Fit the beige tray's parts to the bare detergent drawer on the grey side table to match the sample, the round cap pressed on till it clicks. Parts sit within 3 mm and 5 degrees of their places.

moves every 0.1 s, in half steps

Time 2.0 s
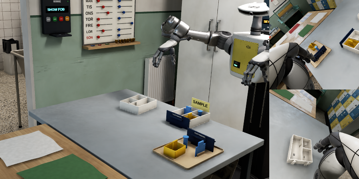C517 R548612729500600500409500458104t509490633i525612635m507613635r489613631e561573826 L641603619500600500591500542104t509510633i525388635m507387635r489387631e743594625

R500498503 L502498504
R500494503 L502494504
R503486503e500490497 L502484504e499484499
R503472503e500476497 L501472501e499470499
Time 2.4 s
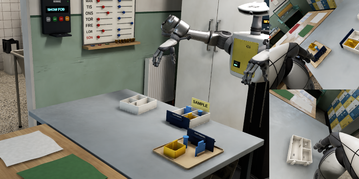C517 R548610729500600500409500458104t509490633i525612635m507613635r489613631e561572826 L641601619500600500591500542104t509510633i525388635m507387635r489387631e743593625

R502460504e500464497 L503460503e499460499
R502450504e500458497 L502450504e496452499
R502450504e500456497 L502448504e496450499
R500452503e500456497 L500450503e499450499
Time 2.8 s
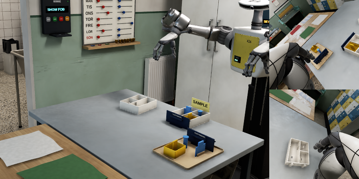C517 R548600729500600500409500458104t509490633i525612635m507613635r489613631e561564826 L641592619500600500591500542104t509510633i525388635m507387635r489387631e743585625

R500456503e500460497 L502454504e499452499
R500458503e500462497 L502456504e499456499
R503460503e500464497 L503460503e499458499
R502464504e499466499 L501464501e497464500
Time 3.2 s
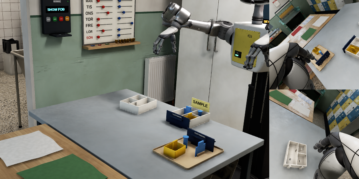C517 R548592729500600500409500458104t509490633i525612635m507613635r489613631e561555826 L641584619500600500591500542104t509510633i525388635m507387635r489387631e743576625

R502460504e499464499 L502458504e499456499
R500456503e500458497 L502454504e499450499
R503458503e500462497 L502456504e500454500
R502462504e500466497 L503462503e499460499
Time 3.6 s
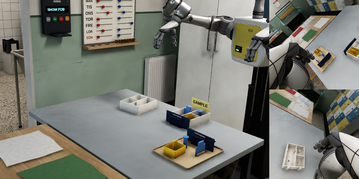C517 R548584729500600500409500458104t509490633i525612635m507613635r489613631e561547826 L641575619500600500591500542104t509510633i525388635m507387635r489387631e743568625

R500464503e499470499 L502464504e499462499
R500460503e500464497 L500460503e499458499
R503464503e500466497 L500462503e499460499
R502466504e500468497 L502464504e499464499
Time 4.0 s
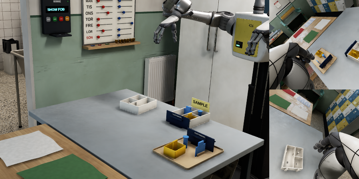C517 R548577729500600500409500458104t509490633i525612635m507613635r489613631e561539826 L641568619500600500591500542104t509510633i525388635m507387635r489387631e743560625

R502466504e499470499 L503464506e499464499
R500466503e499468499 L502466504e500464500
R502476504e497474497 L503476503e501472499
hold
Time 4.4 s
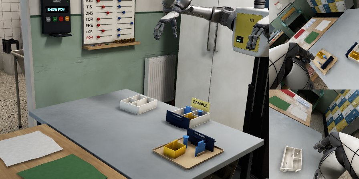C517 R548571729500600500409500458104t509490633i525612635m507613635r489613631e561533826 L641562619500600500591500542104t509510633i525388635m507387635r489387631e743554625

hold
hold
R501496501
hold
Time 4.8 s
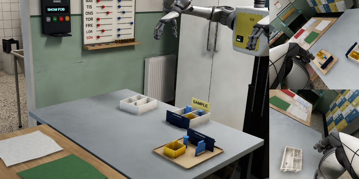C517 R548571729500600500409500458104t509490633i525612635m507613635r489613631e561533826 L641563619500600500591500542104t509510633i525388635m507387635r489387631e743554625

L502496504 B501500499
B506502496
B515506489
B525511482
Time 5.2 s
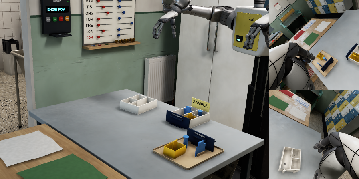C517 R545570730500600500408500460104t509490633i525612635m507613635r489613631e560533826 L636562618499600500592501540104t509510633i525388635m507387635r489387631e739554623

B534514475
B542517469
B549519464
B552521462
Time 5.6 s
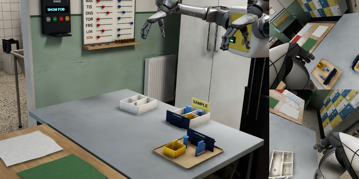C517 R526571729500600500405500469104t509490633i525612635m507613635r489613631e552533824 L607563610500600500595500531104t509510633i525388635m507387635r489387631e713554607

B553521461
B552520462
B550519464
B544517468
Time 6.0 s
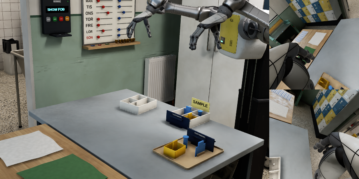C517 R506571732500600500402500479104t509490633i525612635m507613635r489613631e542533825 L574563605500600500598500521104t509510633i525388635m507387635r489387631e679554591

B536514473
B527511479
B518507486
B508504494
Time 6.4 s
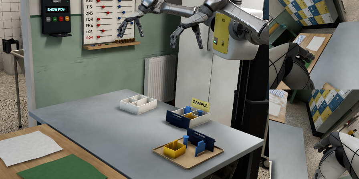C517 R496571735500600500401500484104t509490633i525612635m507613635r489613631e536532826 L557563604500600500599500516104t509510633i525388635m507387635r489387631e658554583

hold
hold
hold
hold
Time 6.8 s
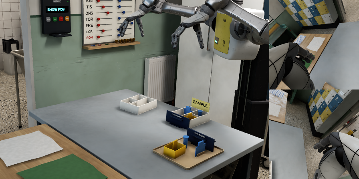C517 R498571735500600500401500484104t509490633i525612635m507613635r489613631e536532825 L558562604500600500599500516104t509510633i525388635m507387635r489387631e657554583

hold
hold
Lr500509501
Lr499540495
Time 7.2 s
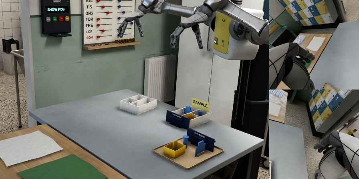C517 R497571735500600500401500484104t509490633i525612635m507613635r489613631e536533825 L557563604500600500599500516104t509510633i525388635m507387635r489393632e657554583

Li501500500r500566467
Lr500555446
R501498503 Lr502527452
Lr501505475
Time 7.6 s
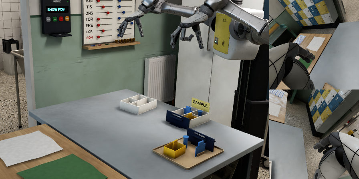C517 R497571735500600500401500484104t509490633i525612635m507613635r489613631e536533825 L558563604500600500599500516104t509510633i526388635m507387635r489457579e657554583

Lr501500491
Lr500499495
R504496506 L505496503t501495501i500504501m500503500
R501494512 L505492503t501491501i500508501m500507500r500500498
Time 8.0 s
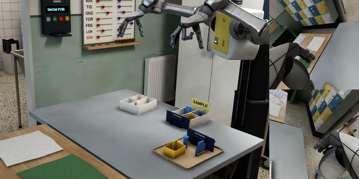C517 R497571735500600500401500484104t509490633i525612635m507613635r489613631e536532825 L558562604500600500599500516101t509507634i526390636m506389635r489456572e657554583

R498490530 L507492499500496500500t502489500i500510500m500510500
R492488556 L509496496500492500500t502490500i500510500m500511500
R488490581 L514510494501490498500t502491500i500509500m500511500
R487496597 L517528493499490497500t502491500i500510500m500511500
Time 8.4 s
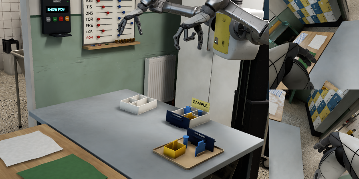C517 R495569747500600500401500484104t509490633i525612635m507613635r489613631e539532834 L560564602501600501598499521075t511494634i526404636m506403635r489457571e658555583

R486500598 L516546490499490497500t502490500i500510500m500511500
R488508590 L515560488498490499500t502489500i500510500m500511500
R491508567 L515564488500488500500t502490500i500510500m500511500
R495506540 L515566488501488498500t502490500i500510500m500511500
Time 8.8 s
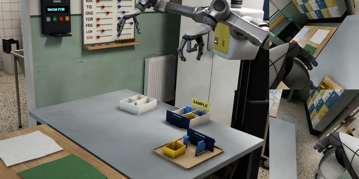C517 R493571763500600500401500484104t509490633i525612635m507613635r489613631e547533848 L562576600501600501596499529048t513481634i526417636m506417635r489457571e662564584

R497504519 L515564488501488498500t501491500i500510499m500511500
R501502507 L516564486499490497500t501491500m500505500
L517564488499490497500t500498500i500506500m500505500
L516562490500488500500t500498500
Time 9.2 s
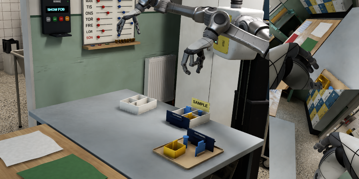C517 R492571765500600500401500484104t509490633i525612635m507613635r489613631e548534850 L565590597503600501593497536031t515474634i526426635m506426635r489457571e667572586

L516564490500488500500t500497499i500501500m500503499
L517562488499488497500t501485496i499506498m500507497r500499498
L515562488499490497500t500499500i500501500m501500500r500499500
L515564488500490500500t500497500i500503500m500502500r500500499
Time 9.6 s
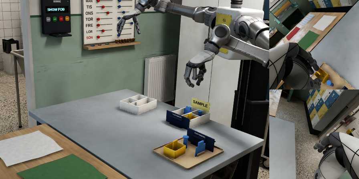C517 R492571765500600500401500484104t509490633i525612635m507613635r489613631e548534850 L568603594504600502590496543021t516467633i525429635m507430634r489456570e672579590

L517564488500488500500t500492498i499505499m500504499r500500498
L517564488501488498500t499504501i500498500m500498501r500501501
L514562489501488498500
L514562489500488500500
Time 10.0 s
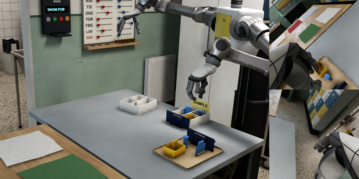C517 R493571765500600500401500484104t509490633i525612635m507613635r489613631e548534850 L571617591504600503586495551025t515470634i525428635m507428635r489457571e676587593

L517564488500490500500
L517564488501490498500
L515564488499488497500
L515562488498488499500
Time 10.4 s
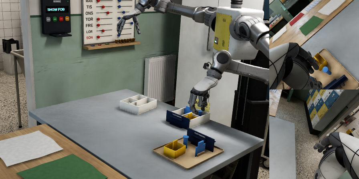C517 R493571765500600500401500484104t509490633i525612635m507613635r489613631e548534850 L573631588505600504581494558028t515472634i525427635m507428635r489457571e679594598

L514560489500490500500
L514554489500490500500
L513540493500492500500
L508524497500494500500
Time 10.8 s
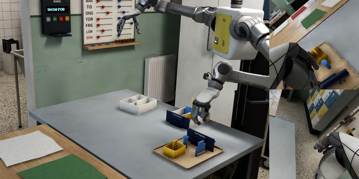C517 R492571765500600500401500484104t509490633i525612635m507613635r489613631e548534850 L576641586505600505578493563028t515472634i525427635m507428635r489457571e682600602

L504508500
L502500501
L502498501
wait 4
R504496504 L503496504
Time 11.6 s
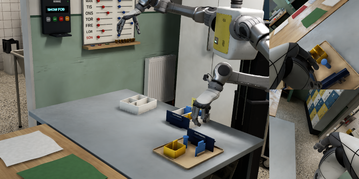C517 R492571765500600500401500484104t509490633i525612635m507613635r489613631e548534850 L576642585505600505577493563028t515472634i525427635m507427635r489457571e682601603

hold
L503496504
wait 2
L504500502
L504504502
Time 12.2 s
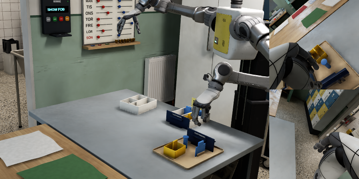C517 R493571765500600500401500484104t509490633i525612635m507613635r489613631e549533850 L576642586505600505577493563028t515472634i525427635m507427635r489457571e682601603

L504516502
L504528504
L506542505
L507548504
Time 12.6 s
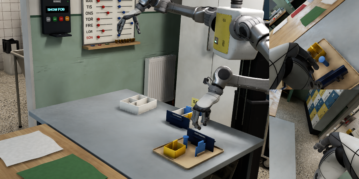C517 R493571765500600500401500484104t509490633i525612635m507613635r489613631e549533850 L577647586505600505577493563028t515472634i525427635m507427635r489457571e683604605

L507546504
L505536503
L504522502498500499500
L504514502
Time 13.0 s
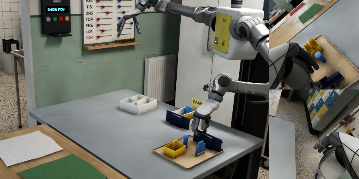C517 R493571765500600500401500484104t509490633i525612635m507613635r489613631e549533850 L577654586505600504577493563028t515472634i525427635m507428635r489457571e683607608

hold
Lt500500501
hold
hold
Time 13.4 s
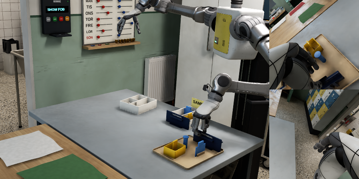C517 R493571765500600500401500484104t509490633i525612635m507613635r489613631e548533850 L577654586506600504577493563027t515471634i525427635m507427635r489457571e683607608

L504500502
L504486500
L507476499501500503500t500501501
L513470500t500501500
